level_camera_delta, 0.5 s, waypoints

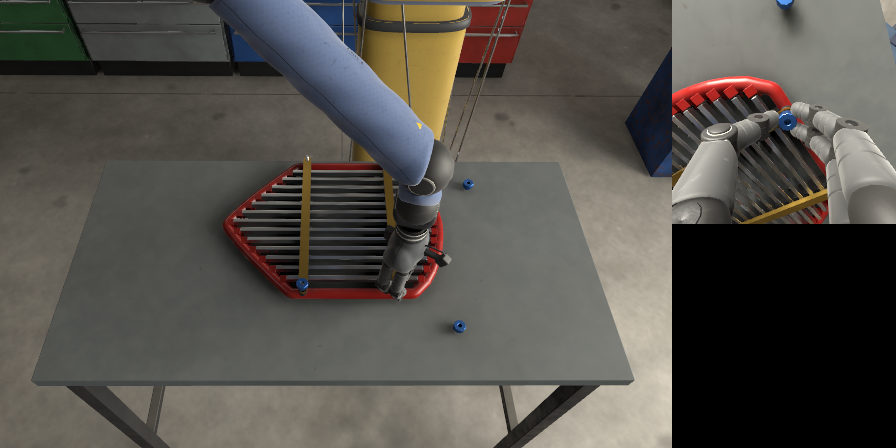R 147 960 550, 0 100 0, -58 0 -81, 14, tips 0 -17 177, 15 18 178, -15 20 178. Base. Camera 1881, 1 81 59, 100 -1 0

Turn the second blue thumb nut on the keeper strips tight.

R500500497500611500486t500519490i500483493m500480493 B500500500
